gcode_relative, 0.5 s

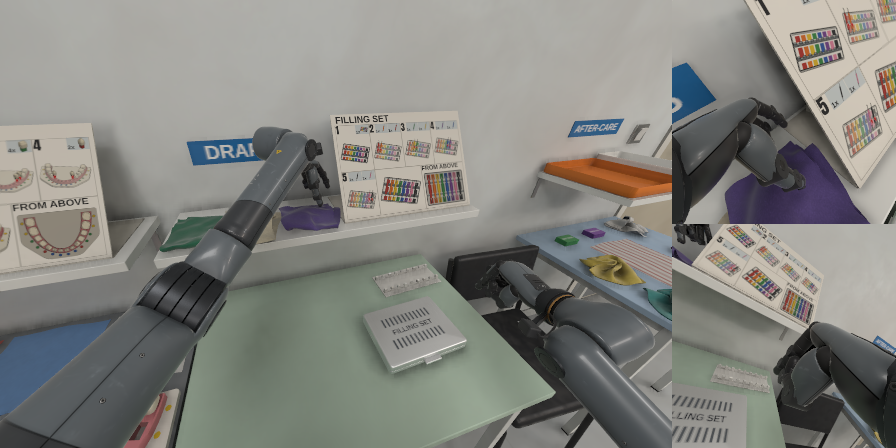R 567 -344 1040, 56 20 -80, 82 -3 57, 0, tips 24 43 81, 23 47 124, 6 44 75, -13 40 67. L 808 43 1174, 9 -35 -93, -99 8 -13, 52, tips 17 1 124, 28 -93 125, 6 -43 75, -13 -41 67. Base. Head 0 30. Camera 141 0 1452, 87 0 -50, 0 -100 0

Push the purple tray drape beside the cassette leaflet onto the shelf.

T2 G91 G1 X-16.3 Y-15.4 Z-13.9 A-0.8 B6.5 C-1.2 S39.6
T2 M100 (thumb) 0.1 -6.9 -0.1
T2 M100 (index) -0.5 7.6 0.0
